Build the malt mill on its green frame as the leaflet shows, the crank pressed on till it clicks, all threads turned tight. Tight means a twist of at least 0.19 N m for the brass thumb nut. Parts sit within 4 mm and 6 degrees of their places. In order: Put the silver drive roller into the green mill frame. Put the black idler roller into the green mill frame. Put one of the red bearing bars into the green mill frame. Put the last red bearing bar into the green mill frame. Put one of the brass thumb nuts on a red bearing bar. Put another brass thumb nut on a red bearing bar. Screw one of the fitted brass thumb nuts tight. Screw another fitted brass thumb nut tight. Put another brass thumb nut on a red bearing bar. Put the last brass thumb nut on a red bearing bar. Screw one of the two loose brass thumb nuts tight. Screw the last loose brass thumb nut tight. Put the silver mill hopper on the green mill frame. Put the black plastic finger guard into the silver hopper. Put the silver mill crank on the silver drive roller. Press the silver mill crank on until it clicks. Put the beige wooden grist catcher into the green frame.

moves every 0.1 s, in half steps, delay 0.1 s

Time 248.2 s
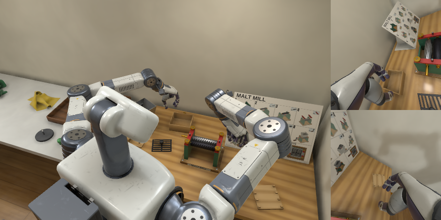C538 R566701445500600500583500444035t515522625i524572625m506572626r490541566l479539560e570634383 L495706521500600500415500447035t515479625i524428626m506428625r490460566l479461560e397659478

L454508542499440501500e486490497
L454516544500440500500
L454522544500440500500
L452528543500440500500
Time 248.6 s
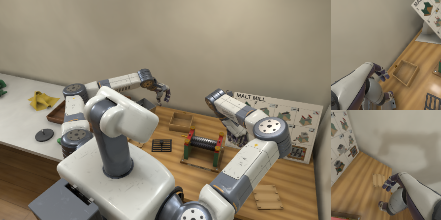C538 R566701445500600500583500444035t515522625i524572625m506572626r490541566l479539560e570634383 L485707530500600500444500417035t515479625i524428626m506428625r490460566l479461560e395659478

L454532542500442500500
L455534540500442500500
L455534543500440500500
L454534542500442500500
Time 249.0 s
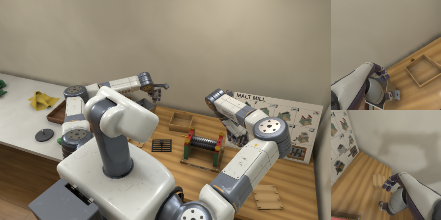C538 R566701445500600500583500444035t515522625i524572625m506572626r490541566l479539560e570634383 L475714539500600499483500401035t515479625i524428626m506428625r490460566l479461560e397661478

L452536543500440500500e524510505
L454534542500442500500e532508508
L455532543501442501500e537510506
L457532539500446500500e535512505
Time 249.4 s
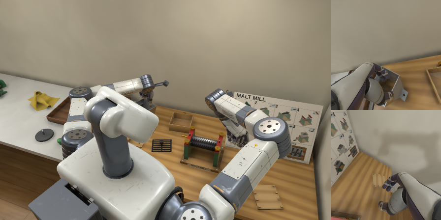C538 R566701445500600500583500444035t515522625i524572625m506572626r490541566l479539560e570634383 L466721547501600499525499403035t515479625i524428626m506428625r490460566l479461560e402664479

L461530535500450500500
L467524529500458500500
L475518524501468501500
L481514518501476501500
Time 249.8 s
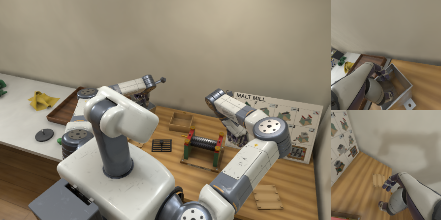C538 R566701445500600500583500444035t515522625i524572625m506572626r490541566l479539560e570634383 L458727554501600500556499417035t515479625i524428626m506428625r490460566l479461560e409666480

L486510511500484500500
L494504506500492500500
L497500503
hold
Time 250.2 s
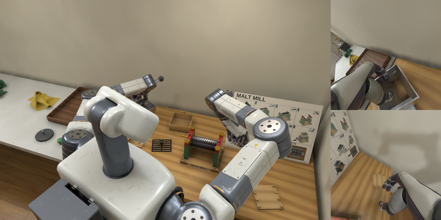C538 R566701445500600500583500444035t515522625i524572625m506572626r490541566l479539560e570634383 L456728556501600500564500423035t515479625i524428626m506428625r490460566l479461560e412667480

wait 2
Lt500501500i500497500m500499500
Lt500513501i500483499m500491500r500500504
Lt498533498i499467495m500476499r498493526l500501512
Lt499547489i498452485m499459492r496461547l497485537
